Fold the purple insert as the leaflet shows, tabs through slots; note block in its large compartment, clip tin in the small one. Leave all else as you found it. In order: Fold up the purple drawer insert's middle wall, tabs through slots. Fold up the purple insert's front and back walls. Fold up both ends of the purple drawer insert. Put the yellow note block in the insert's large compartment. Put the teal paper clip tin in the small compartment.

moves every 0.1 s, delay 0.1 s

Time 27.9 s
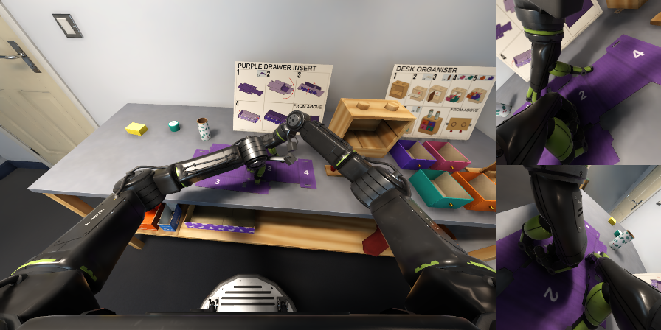C548 R514628367501600502401500514096t515462604i521630607m504632606r488631604l469625583e577584302 L509627344498599484486484402000t517471606i519469583m506457574r490460567l479461560e434587304 E500548

Rt500504504 L500505512
Rt501504504m500495504 L500504511502499500500
Rt501504505 L499501510505499499500
R501520499 L499499509509499498500
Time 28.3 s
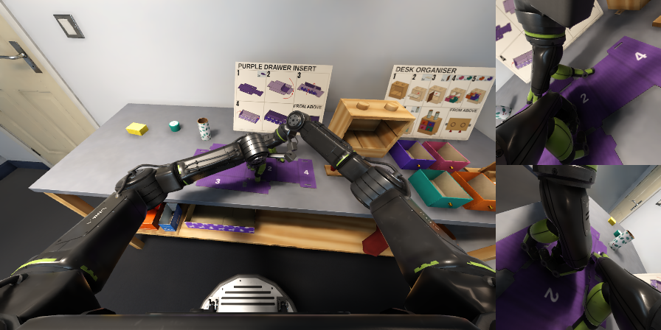C548 R515628368500600502401500514096t514462604i521630607m503632607r488631604l469625583e577584303 L510627347498599486485486402000t517475609i519469583m506457574r490460567l479461560e435587305 E500548

Rt502505506m501494505 L499497507512499498500e491500499
Rm502494505 L500497506510499499500
L500498507
Rm502493505
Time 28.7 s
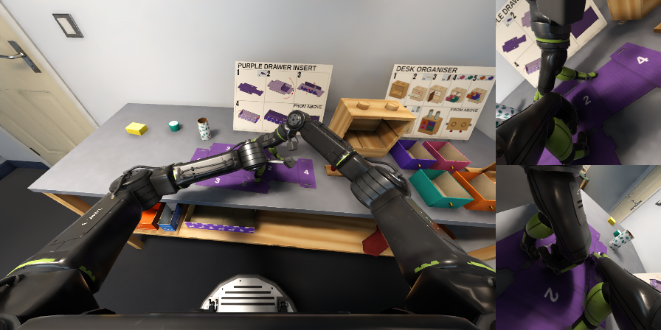C548 R515627368500600502401500514096t515462605i521630607m503632607r488631604l469625583e577584303 L510625347499600499485499401000t517475610i519469583m506457574r490460567l479461560e432587304 E500548

hold
hold
R501519497497499500500t501507506i500497502m502491506r500498502l501498503 L500496507507499498500
R501518497497499498500t500512510i500488510m501485511r500488510l503490511 L500493506514499497500
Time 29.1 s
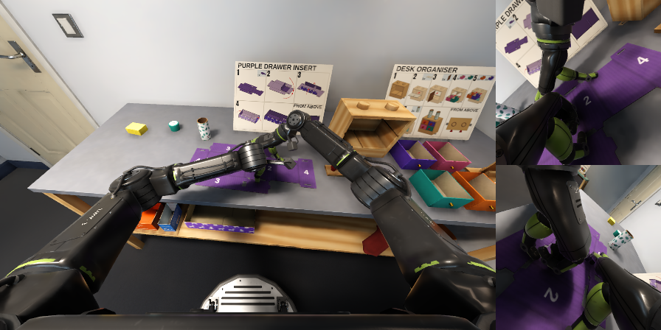C548 R515627368500600502401500514096t515462605i521630607m503632607r488631604l469625583e577584303 L510625347499600499485499401000t517475610i519469583m506457574r490460567l479461560e432587304 E500548

R500517496t501513511m501486511l503490511 L499492505517500497500
Ri500487510r500489509l502494506 L499491505516500498500
R501518496i501491506m502485510r500494504l500496504 L500490505515499498500
R502518496i501490506m502489506r500493504 L500491505514499497500
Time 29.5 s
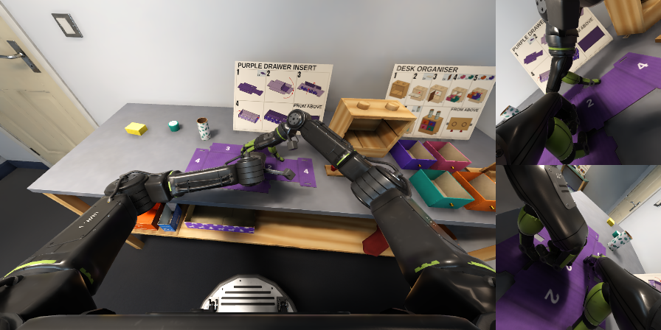C548 R514626367499600502401499514096t512464607i520624614m502629613r487622613l472615594e577584302 L510622347503597524485524404000t518475610i519469583m506457574r490460567l479461560e428590301 E500548

R502517496t503513510m502488506 L500492505511499498500
R502516496t503514509m502487506 L499492505507499499500e498497501
R502515496 L500492505
R502514495m502487506 L500492506
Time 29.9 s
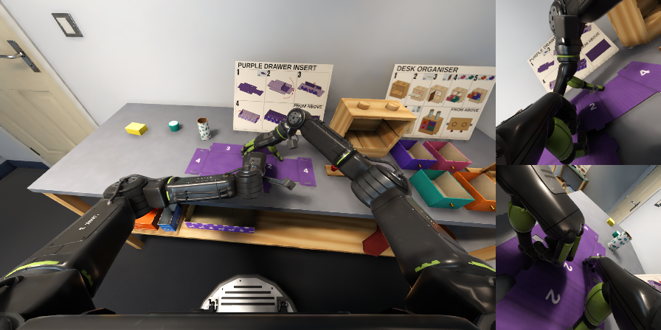C548 R514625367500600502401500514096t512468612i520621616m502628614r487619615l472612597e577583302 L510620347505593536487536408000t518475610i519469583m506457574r490460567l479461560e427590301 E500548

R502513496t503515509i500486506m502488504 L500492505
R501513496t504528511i500478508m502483504 L499493505
R501513496t505543513i500471509m502480505 L499493505
R502513496t506542512 L500493504
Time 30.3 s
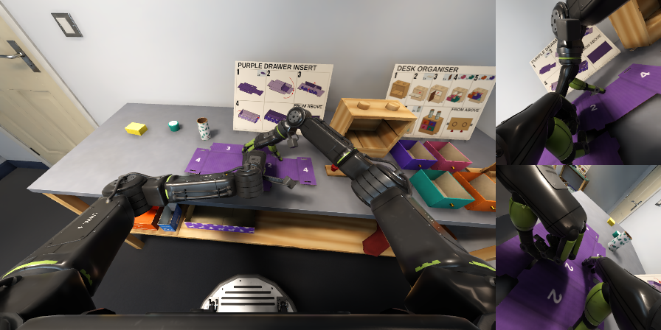C548 R514625367500600501401500513096t511475615i519615619m503619617r487616617l472612597e577583302 L510618348505593536487536408000t518474610i519469583m506457574r490460567l479461560e427590301 E500548

R502515496498500498500t506539509i501477506m501489504
Rt507535506i501481504m500494503 L500496503501500499500
R501518497t506531504i501485503
Rt505525504i501491502m500498502
